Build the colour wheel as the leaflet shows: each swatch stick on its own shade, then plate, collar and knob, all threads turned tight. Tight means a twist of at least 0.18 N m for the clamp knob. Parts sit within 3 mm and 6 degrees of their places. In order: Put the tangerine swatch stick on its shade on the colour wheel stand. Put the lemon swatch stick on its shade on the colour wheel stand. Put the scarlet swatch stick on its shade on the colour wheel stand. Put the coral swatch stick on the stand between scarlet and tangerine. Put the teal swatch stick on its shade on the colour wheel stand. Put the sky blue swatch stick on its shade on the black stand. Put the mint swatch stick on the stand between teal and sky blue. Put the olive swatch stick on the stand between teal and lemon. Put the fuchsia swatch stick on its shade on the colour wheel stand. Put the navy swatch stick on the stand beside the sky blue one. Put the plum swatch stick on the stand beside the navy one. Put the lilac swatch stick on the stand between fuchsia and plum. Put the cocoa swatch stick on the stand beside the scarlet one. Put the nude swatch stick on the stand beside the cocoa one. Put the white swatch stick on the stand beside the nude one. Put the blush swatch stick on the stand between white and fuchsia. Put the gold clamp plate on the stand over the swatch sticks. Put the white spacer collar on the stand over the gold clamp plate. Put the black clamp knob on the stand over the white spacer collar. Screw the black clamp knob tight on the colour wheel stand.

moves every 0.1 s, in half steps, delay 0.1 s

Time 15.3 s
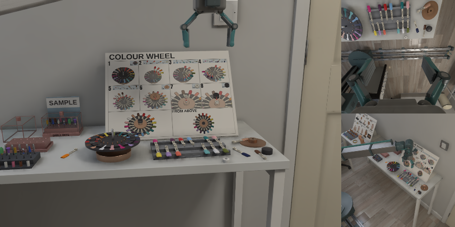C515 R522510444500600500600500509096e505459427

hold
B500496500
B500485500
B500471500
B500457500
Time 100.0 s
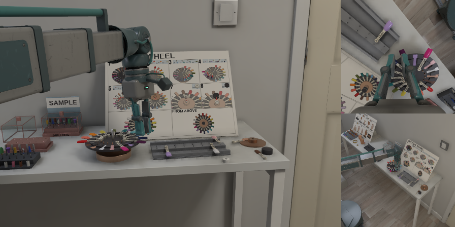C515 R482562448506600495434500425013e467507427

R574526509511610507500
R568532507511594504500
R545536505507566502500
R527534501503538500500
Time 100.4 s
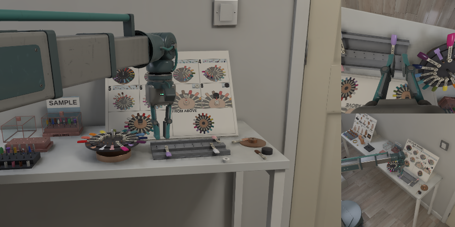C515 R494567449500600499403500476013e481510428

R511524501
R503514500502506499500
hold
R500502500
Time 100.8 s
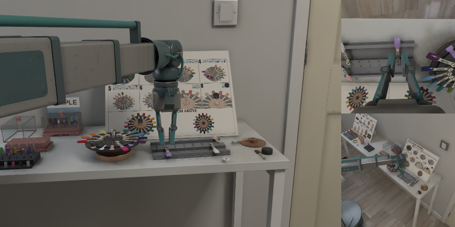C515 R496571449500600500401500487013e484514427

R500500500
hold
R500506500
R500516500
R502524499
R502528499
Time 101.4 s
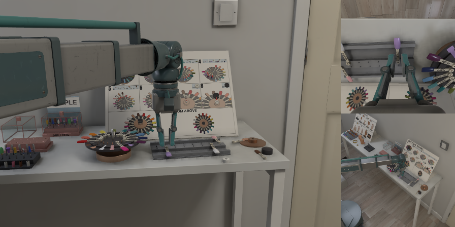C515 R496572449500600500401500487013e484515427

R500522500
R500514500
R500508500
R500504500
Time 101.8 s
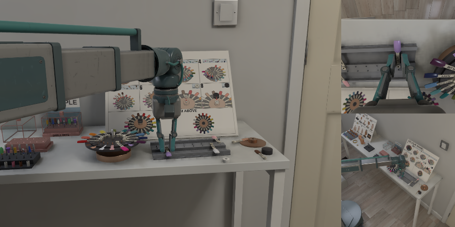C515 R496575449500600500401500487013e484518427

hold
R500500500500500500493
R500500500
hold
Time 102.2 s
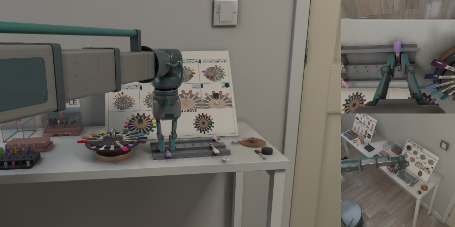C515 R496576449500600500401500487013e484518427

hold
hold
hold
R500500500500500500497
hold
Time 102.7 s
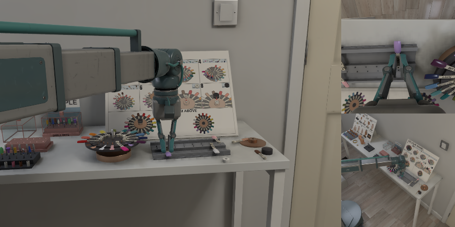C515 R496576449500600500401500487006e484518427

hold
R500488500
R499474498500496500500
R493450498497484500500
